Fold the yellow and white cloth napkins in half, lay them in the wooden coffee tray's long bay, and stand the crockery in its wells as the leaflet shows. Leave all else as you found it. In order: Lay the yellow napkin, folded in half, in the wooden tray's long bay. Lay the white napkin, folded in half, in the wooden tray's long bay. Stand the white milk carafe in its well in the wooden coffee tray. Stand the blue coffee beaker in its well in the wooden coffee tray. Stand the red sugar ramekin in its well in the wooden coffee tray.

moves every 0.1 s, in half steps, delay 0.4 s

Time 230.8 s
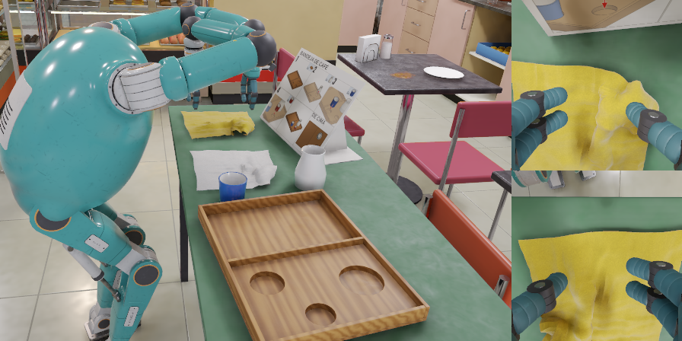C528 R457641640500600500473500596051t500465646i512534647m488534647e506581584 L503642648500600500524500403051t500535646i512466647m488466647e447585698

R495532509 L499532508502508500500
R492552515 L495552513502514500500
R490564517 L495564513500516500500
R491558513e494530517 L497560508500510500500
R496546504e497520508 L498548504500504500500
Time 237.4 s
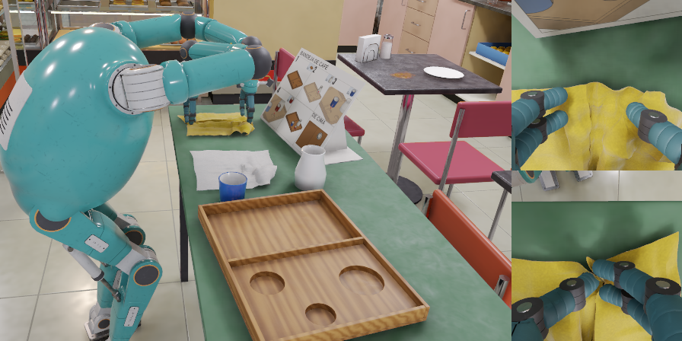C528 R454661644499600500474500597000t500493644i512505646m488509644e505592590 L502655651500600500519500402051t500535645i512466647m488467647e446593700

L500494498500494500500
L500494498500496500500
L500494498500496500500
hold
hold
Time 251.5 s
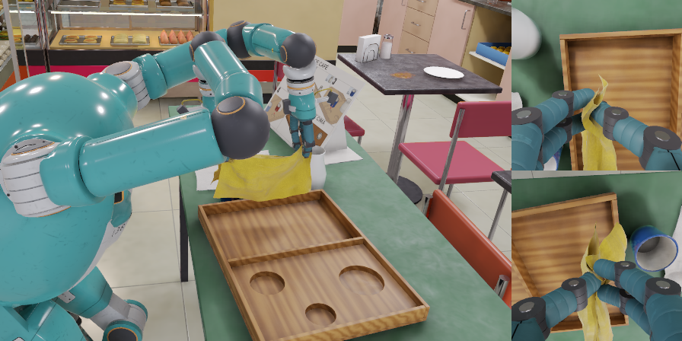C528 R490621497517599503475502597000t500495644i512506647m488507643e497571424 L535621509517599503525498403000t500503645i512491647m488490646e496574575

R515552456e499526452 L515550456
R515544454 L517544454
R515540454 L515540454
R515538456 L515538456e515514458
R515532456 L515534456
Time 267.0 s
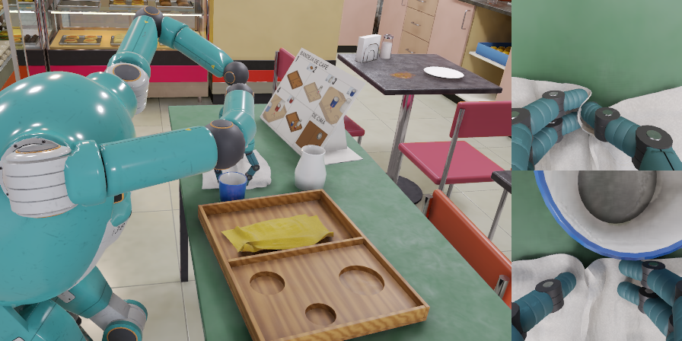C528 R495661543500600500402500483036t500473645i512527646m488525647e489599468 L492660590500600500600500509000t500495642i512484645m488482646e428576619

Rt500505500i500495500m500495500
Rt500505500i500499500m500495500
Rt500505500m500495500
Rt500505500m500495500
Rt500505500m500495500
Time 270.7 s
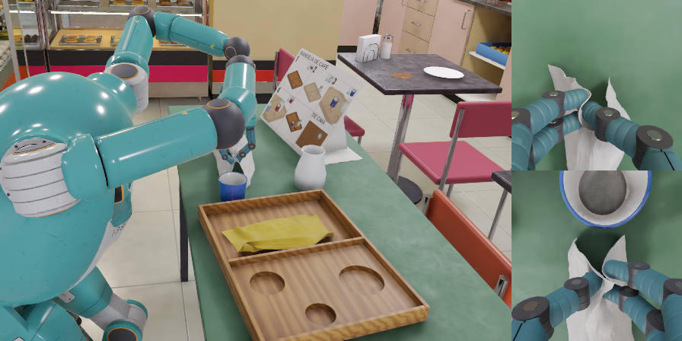C528 R495641543500600500400500494000t500497645i512514644m488509648e488587468 L492640590501600500600499506000t500495642i512484645m488482646e423576619

R499438472508522485500 L525440455508522485500
R498470462507530493500 L539472435507532493500
R501494456506534499500e519486456 L548492424508536499500
R499504456506536501500 L548502424506536501500
R497508456506538501500 L546508424506536501500
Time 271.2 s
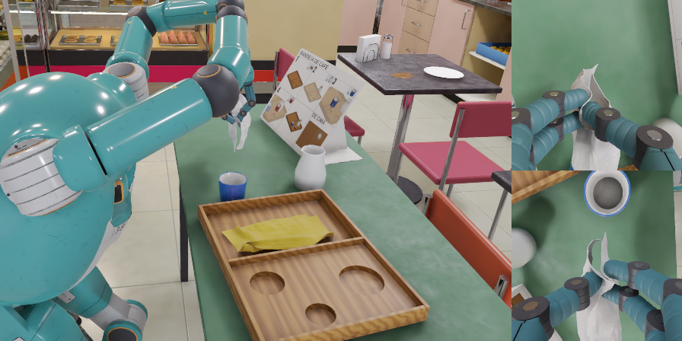C528 R495612542512599504401512499000t500497645i512514644m488509648e484571466 L493612588513599504599487502000t500495642i512484645m488482646e423576619

R497508456504536504500 L546508424506536501500
R499508456504536504500 L546508424504536504500e587494470
R499508456506536503500 L546508424504536504500
R499508456506536503500 L544506425506536501500
R499506456504536504500 L544508425506536501500
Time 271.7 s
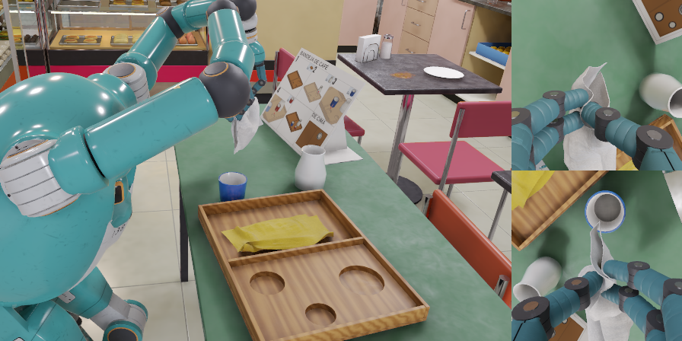C528 R494609530517598506406515531000t500497645i512514644m488509648e490567454 L505609568517598506594486469000t500495642i512485645m488483646e446575616

R499506456504536504500 L544508425506536501500
R497508456506536503500 L546508424506536501500
R497508456506536503500 L546506424504536502500e564496441
R499508456504536504500 L544506427504536502500
R499508456504536502500 L544508427506536501500
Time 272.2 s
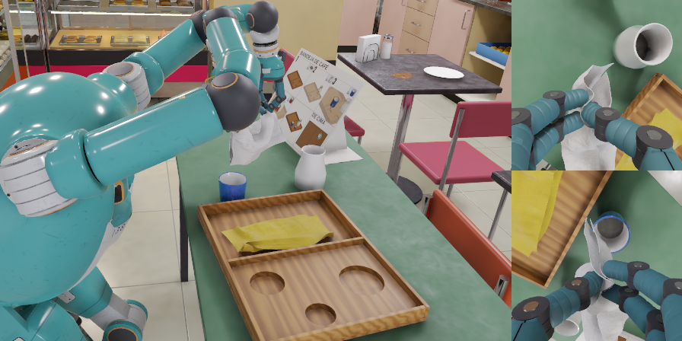C528 R494611518517598505422510562000t500497645i512513644m488510648e494568442 L517611547516599506578491438000t500495642i512485645m488483646e470574605

R497510456506536501500e501494454 L544512427506534501500
R498524460506534503500 L541524431504532500500
R500536464504530504500 L537538437504530500500
R502542478502518502500 L524544461504520500500
R501538490500508500500 L510538485502508500500
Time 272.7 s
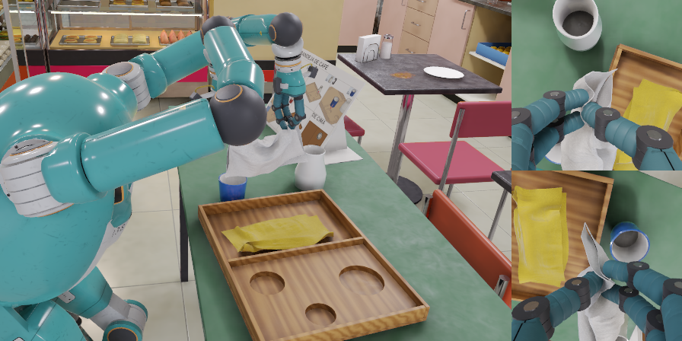C528 R493613506517598505447504585000t500497645i512513644m488510648e496569430 L529613526516599506552497415000t500495642i512485645m488483646e488574587

R498524498 L502522498
hold
hold
L500500500
hold
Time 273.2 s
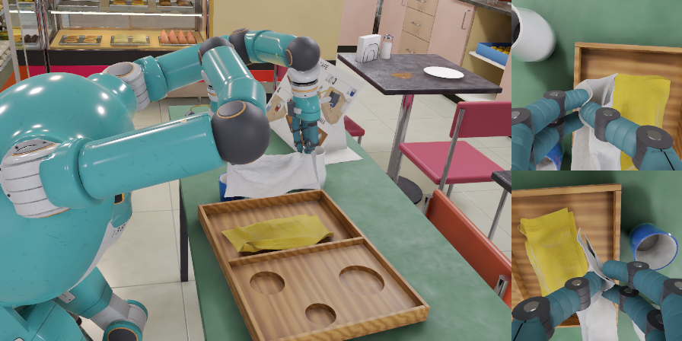C528 R493622498517598505468500595000t500497645i512513644m488510648e497572421 L537622513516598506533501405000t500495642i512485645m488483646e497579576

hold
hold
hold
hold
hold
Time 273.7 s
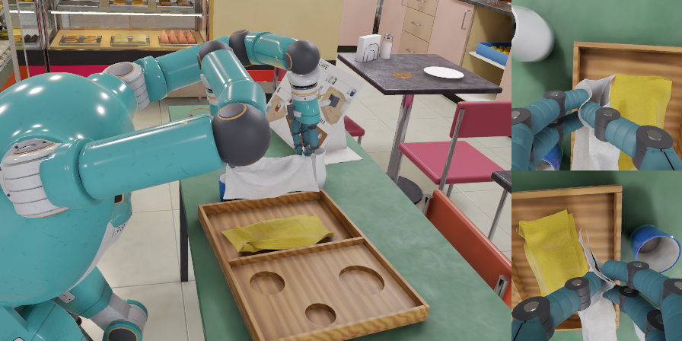C528 R493623498517598505468501595000t500497645i512513644m488510648e497573422 L537623513517598506533500405000t500495642i512485645m488483646e497579576

R502518496 L500518496
R503536490502500500500 L501538492
R506552479 L506554481498500500500
R509558469 L509560471
R514558460 L512558462
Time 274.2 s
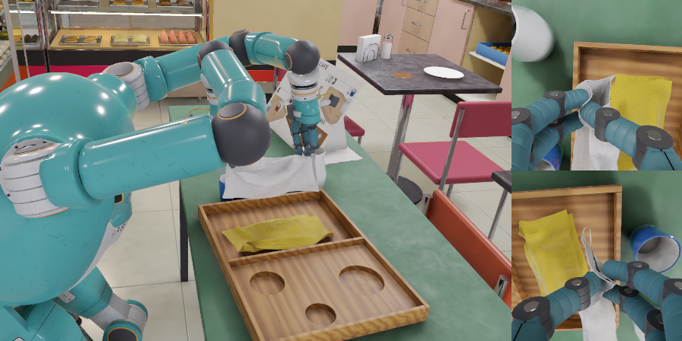C528 R493623498517598505467501595000t500497645i512513644m488510648e497573422 L537623513517598506533500406000t500495642i512485645m488483646e497579576

R515552456 L515550456
R515546454 L517546454
R517540454 L517540456
R517536456e491514455 L515534456
R515532458e489510457 L513532456
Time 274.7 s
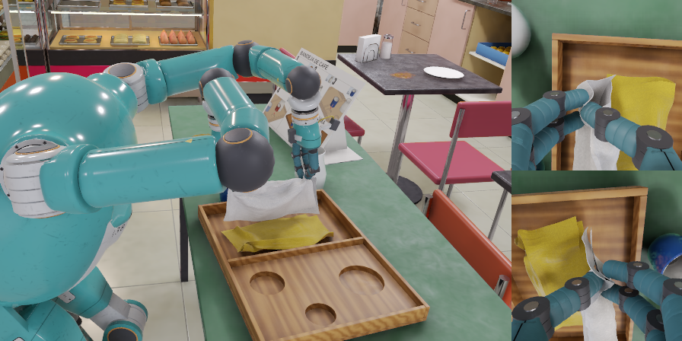C528 R495637491517598506467500595000t500497645i512513644m488510648e499582414 L539637507516598505533500406000t500495642i512485645m488483646e500586572

R515528458e489516455 L513530458
R513530458 L514528460
R512526462 L514524462
R511518471 L513518468
R506512483 L506512483
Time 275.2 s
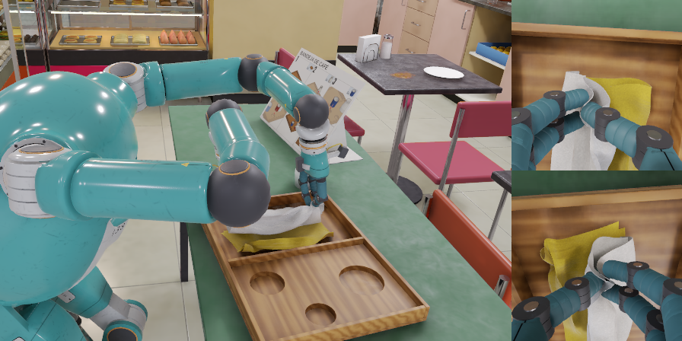C528 R499647479517598506467500594000t500497645i512513643m488510648e497587401 L543647494516599505533500406000t500495642i512485645m488483646e505591560

hold
R500500500
hold
hold
Rt500513493 Lt500493496i500506498
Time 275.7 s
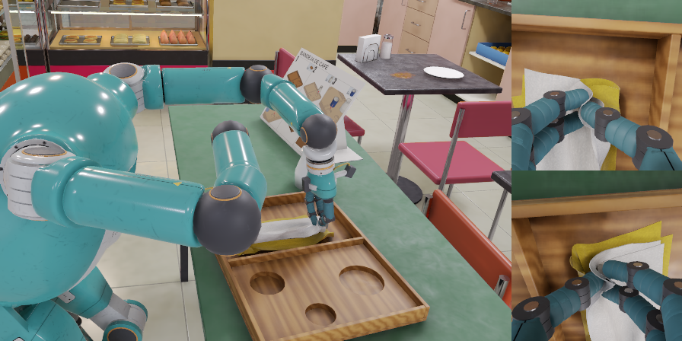C528 R502654470516598506467499595000t500497645i512513643m488510648e494592392 L546653486516599505533500406000t500495642i512485645m488483646e507595551

R502500498t500503497i500504501m500492496 L500500498t500507501i500497500m500500499
R502498498t500483501i500513503m500510499 L502500496t500532506i500479503m500481502
R502498496t500472501i500519503m500522499 L502498496t500551505i500467502m500468501
R502496496t500471501i500517502m500525499 L502496496t500543502i500469500m500470500
R502496496t500481500 L502494496t500530498i500481499
R502492496 L502492496m500492499
R502486496m500503500 L502488496
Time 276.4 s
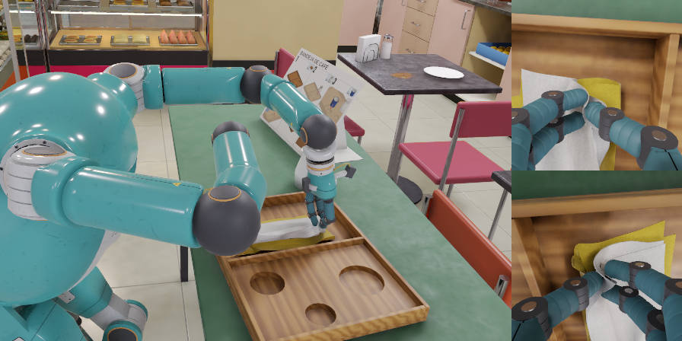C528 R502654470516598506467500594002t500494644i512517645m488509647e494592391 L546653485517598505533499406007t500504644i512480646m488480646e507595551

R500472498 L500476496t500506499
R500458498 L500464498t500506499
R497440494 L498446502t500502500
R494424485500502502500 L497432510
R485430457498508504500 L490436537500504504500t500499500e490460533
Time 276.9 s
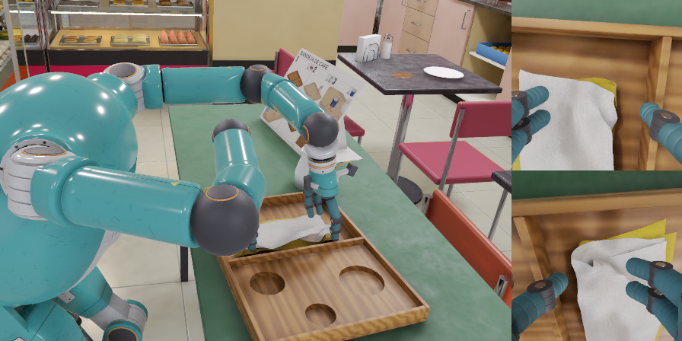C528 R502652469516598506467500595051t500465646i512534647m488534646e494590390 L547651485517598505533499406081t500548646i512450647m488450647e507594550

R476444430499514506500 L483452564499506506500
R470456413499518508500e443474424 L477470583499506506500
R468466407499518510500e433478421 L474484591499508508500
R467468405499518510500e425484422 L474488595499508508500
R465468403497518508500e417486425 L474490595499508508500
